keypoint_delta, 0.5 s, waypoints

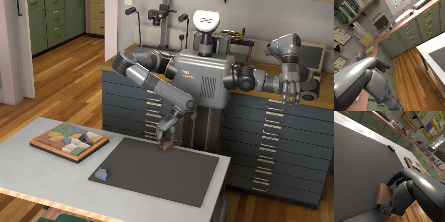R 52 953 1682, -1 100 -1, -86 -1 -50, 32, tips 16 10 124, 26 74 125, 6 44 71, -13 41 63. L 508 607 1493, 0 100 0, 1 0 100, 96, tips 17 13 122, 29 -106 123, 6 -107 125, -18 -107 121. Base. Camera 990, 3 42 91, 100 -6 0

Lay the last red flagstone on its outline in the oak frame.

R484465498488499492512499511t501509500i499491499m500500495r500501495 L500500500 B500500500
